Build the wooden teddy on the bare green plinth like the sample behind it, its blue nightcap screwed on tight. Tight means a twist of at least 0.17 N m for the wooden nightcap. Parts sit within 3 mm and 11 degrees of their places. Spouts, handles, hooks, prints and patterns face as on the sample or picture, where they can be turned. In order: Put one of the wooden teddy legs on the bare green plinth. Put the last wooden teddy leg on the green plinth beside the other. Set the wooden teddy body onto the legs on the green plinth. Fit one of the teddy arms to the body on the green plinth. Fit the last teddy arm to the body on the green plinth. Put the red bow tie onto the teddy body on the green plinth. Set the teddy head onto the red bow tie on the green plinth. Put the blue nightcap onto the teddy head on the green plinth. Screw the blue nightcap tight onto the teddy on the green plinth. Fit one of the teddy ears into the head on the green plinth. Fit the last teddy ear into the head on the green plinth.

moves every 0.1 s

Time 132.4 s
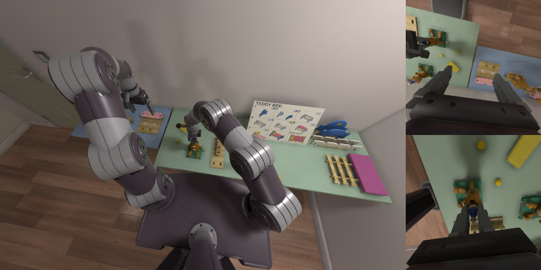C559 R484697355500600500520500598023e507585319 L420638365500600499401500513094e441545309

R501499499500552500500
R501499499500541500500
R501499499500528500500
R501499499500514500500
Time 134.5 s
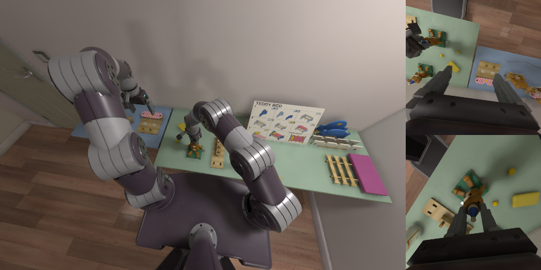C559 R484697355500600500423500564034e507585318 L420638365500600499401500513094e441545309

R501499499500441500500
R501499499500441500500
R501499499500441500500
R500499499500440500500
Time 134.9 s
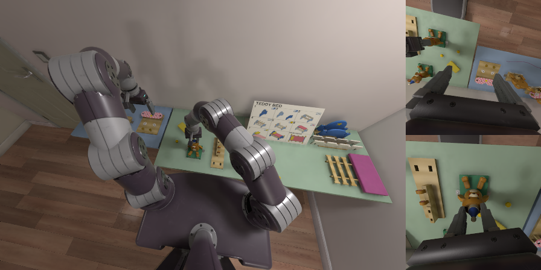C559 R484697355500600500401500483034e507585318 L420638365500600499401500513094e441545309

R500499499500440500500
R501499499500440500500
R501499499500440500500
R501499499501441500500
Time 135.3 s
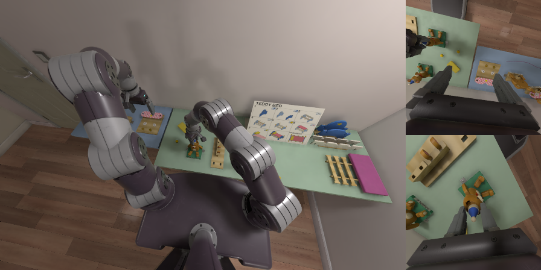C559 R484697355500600499448499414034e507585318 L420638365500600499401500513094e441545309

R501499498501441500500
R501499498500440500500
R501499499500440500500
R501499499500440500500
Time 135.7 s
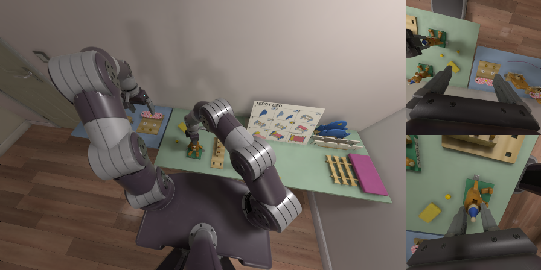C559 R484697355500600499532500405034e508585318 L420638365500600499401500513094e441545309

R501499499501440500500
R501500499501441500500
R501499499500441500500
R501499499500440499500
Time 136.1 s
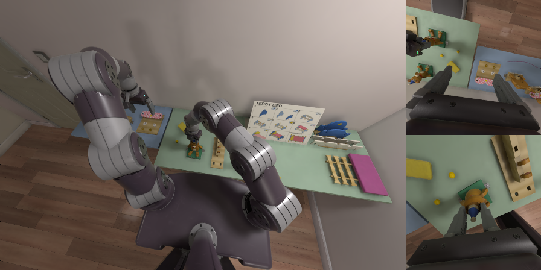C559 R484697355500600499593500463034e507585318 L420638365500600499401500513094e441545309

R501499499501442500500
R500500499501448500500
R501499499500460500500
R501499499500473500467
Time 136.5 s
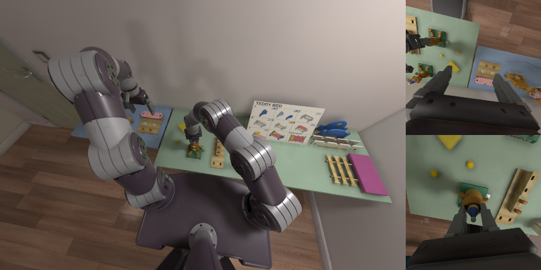C559 R484697355501600500596500529034e507585318 L420638365500600499401500513094e441545309

R501499499500486500500
hold
hold
R501499499500502500500
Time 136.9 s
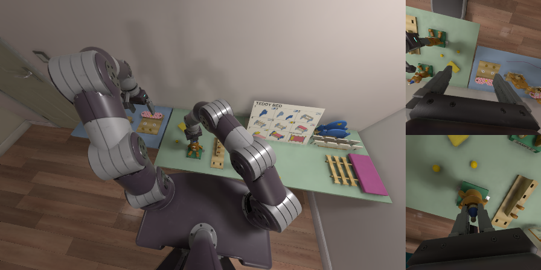C559 R484697355500600500593500536023e507585318 L420638365500600499401500513094e441545309

R501499499500509500500
R501499499500518500500
R501499499500533500500
R501499499500547501500
